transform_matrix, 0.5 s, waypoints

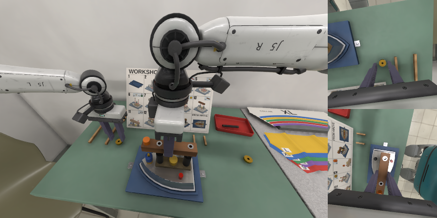R 332 17 160, 0 0 -100, -100 -1 0, 29. L 422 250 44, -1 0 -100, -1 100 0, 40. Base. Camera 155 10 443, 77 9 -63, 12 -99 0
right matrix: 0.011 -1.000 -0.001 0.332 -1.000 -0.011 0.000 0.017 0.000 0.001 -1.000 0.160; gripper: 0.029
left matrix: -1.000 -0.011 -0.006 0.422 -0.011 1.000 0.001 0.250 0.006 0.001 -1.000 0.044; gripper: 0.040
base: 0.000 0.000 0.000

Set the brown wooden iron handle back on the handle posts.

right matrix: 0.010 -1.000 -0.001 0.333 -1.000 -0.010 0.001 0.017 -0.001 0.001 -1.000 0.155; gripper: 0.000
left matrix: -1.000 -0.011 -0.006 0.422 -0.011 1.000 0.001 0.250 0.006 0.001 -1.000 0.037
